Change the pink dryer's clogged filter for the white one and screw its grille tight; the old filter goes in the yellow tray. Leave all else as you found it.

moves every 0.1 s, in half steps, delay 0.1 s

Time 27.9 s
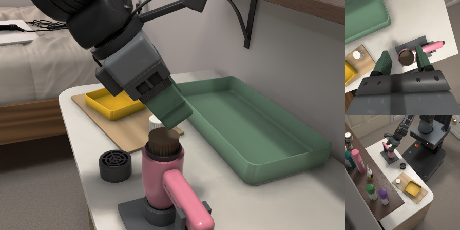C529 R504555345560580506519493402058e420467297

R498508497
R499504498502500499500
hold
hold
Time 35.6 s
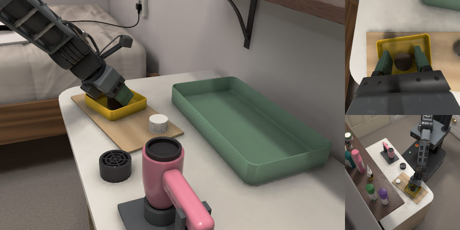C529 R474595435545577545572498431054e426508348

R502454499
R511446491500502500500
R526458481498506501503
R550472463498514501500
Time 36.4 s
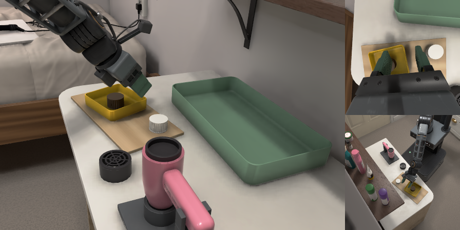C529 R487584425550577539563498422057e430500341

R559514444500518500500
R543510459500514500500
R530508469498510501500
R515506483498506501500
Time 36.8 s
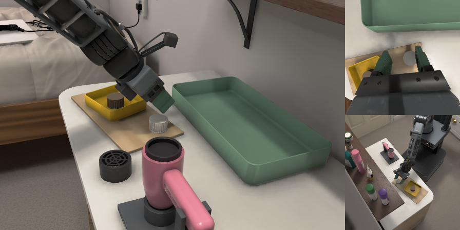C529 R500587413555577532552499414057e435499338

R506502494
hold
hold
R499514498
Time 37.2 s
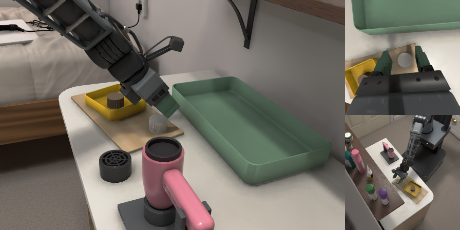C529 R502588411555578530549498413057e436500338

R499528498
R499536498
R500530500
R500524500
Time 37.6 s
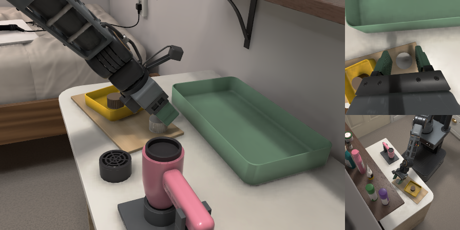C529 R502593410555578530549498413057e437502339

R500518500502500499481
hold
R499504498
hold
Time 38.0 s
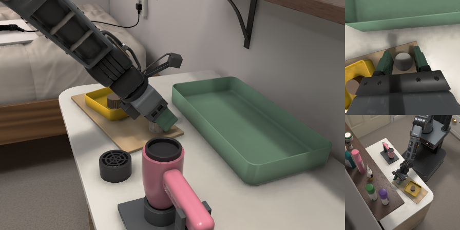C529 R502596410556577530549498413047e438504340

hold
hold
R500478500
R502454496
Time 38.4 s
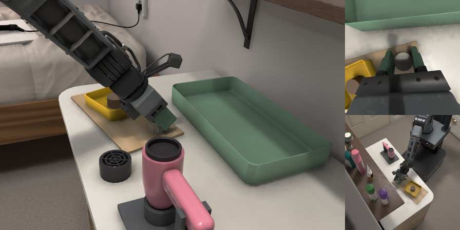C529 R501596410556577530549498413041e438504340

R509432477499504498500
R519426455497508499500
R526424433499512498500
R528428418498514497500
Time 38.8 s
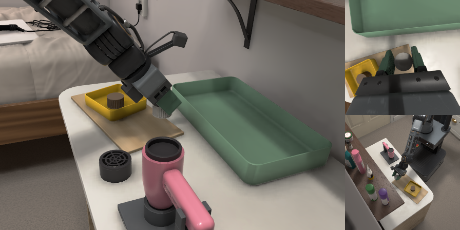C529 R504582404557577528546498411041e436496335

R525432406498516497500
R521436402499516498500
R514442399500514500500
R510446396500514500500
